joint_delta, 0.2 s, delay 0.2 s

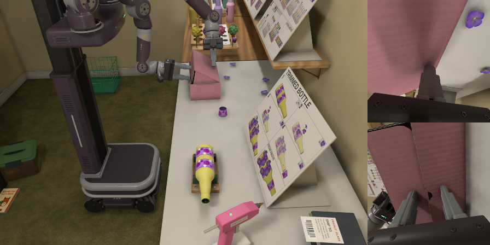R joints -46 77 52 63 43 -85 -83, 444 -5 80, 97 4 -23, -22 -2 -97, 46. L joints -7 69 37 29 45 48 -113, 570 12 116, 3 -54 -84, 100 5 0, 0. Torso joints 830. Base. Camera 529 -1417 777, -7 82 -57, 100 5 -5

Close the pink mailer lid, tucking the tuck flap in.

R503517493486498504497499 L499504501499501499498500 B500500500
